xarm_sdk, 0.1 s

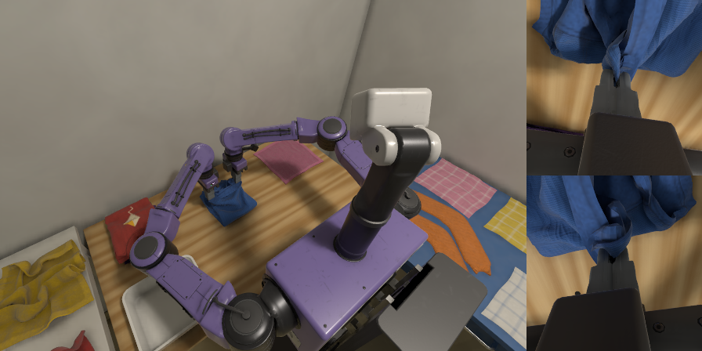R 578 -35 96, -1 0 -100, 100 8 -1, 4. L 567 95 96, -1 0 -100, -100 -8 1, 4. Base. Camera -39 302 865, 54 -42 -73, -60 -80 1
right.set_servo_cartesian([578.5, -35.2, 95.8, -179.6, 0.1, 94.6])
right.set_gripper_position(40)
left.set_servo_cartesian([567.5, 95.3, 95.6, 179.6, -0.1, -85.7])
left.set_gripper_position(33)
base.move(0.0, 0.0, 0.0)

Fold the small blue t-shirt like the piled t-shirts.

right.set_servo_cartesian([601.7, -32.9, 70.6, -180.0, 0.0, 94.6])
right.set_gripper_position(0)
left.set_servo_cartesian([591.6, 97.3, 71.4, 180.0, -0.1, -85.7])
left.set_gripper_position(0)
